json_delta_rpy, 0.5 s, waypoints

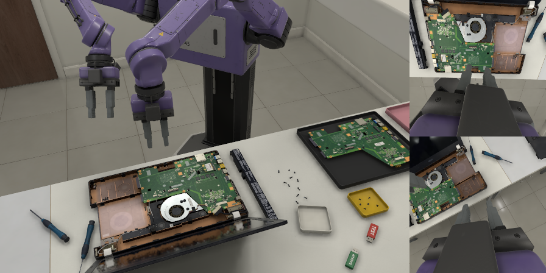R 612 -43 172, 54 27 -80, 45 -89 0, 40. L 624 147 158, 16 11 -98, 60 -80 1, 29. Camera 1141 577 746, -65 -37 -66, -47 88 -3

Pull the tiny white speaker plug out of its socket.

{"done": true}
